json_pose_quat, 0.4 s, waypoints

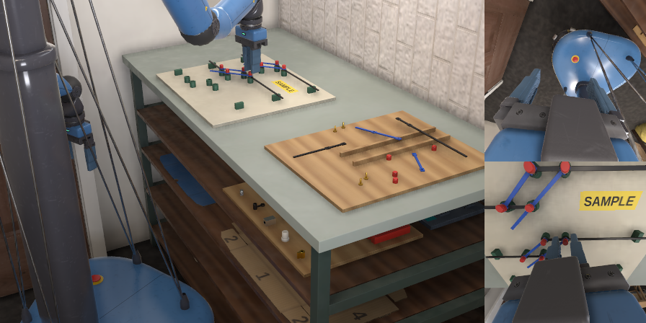R 597 -81 837, 0 0 -100, -28 -96 0, 22. L 151 216 628, 0 0 -100, 0 -100 0, 94. Base. Camera -894 -1244 1508, 69 56 -46, 62 -79 -4
{"right": {"position": [0.597, -0.081, 0.837], "rotation": [0.001, 0.990, -0.139, -0.001], "gripper": 0.022}, "left": {"position": [0.151, 0.216, 0.628], "rotation": [0.000, 1.000, 0.000, 0.000], "gripper": 0.094}, "base": [0.000, 0.000, 0.000]}

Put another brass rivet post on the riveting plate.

{"right": {"position": [0.516, -0.212, 0.847], "rotation": [0.001, 0.990, -0.139, 0.000]}, "left": {"position": [0.150, 0.216, 0.629]}}
